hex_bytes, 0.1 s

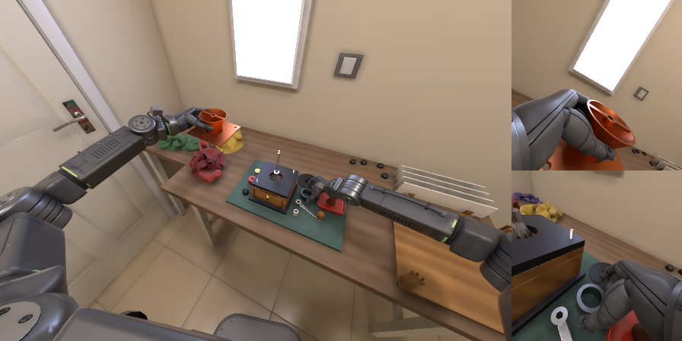R 206 532 413, -43 90 7, 17 0 98, 40, tips 13 3 104, 13 75 105, 5 36 62, -8 34 55, -18 33 50. L -145 283 525, 97 23 -2, -6 15 -99, 61, tips 11 -1 105, 17 -81 106, 3 -68 106, -10 -70 102, -23 -82 89. Base. Camera 574, 0 70 71, 100 0 0

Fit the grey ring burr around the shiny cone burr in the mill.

80080080080080080080C8008008008008008008008008008008008008008008008008008008008008006E0800800800800800800800800800800800800800800800800800800
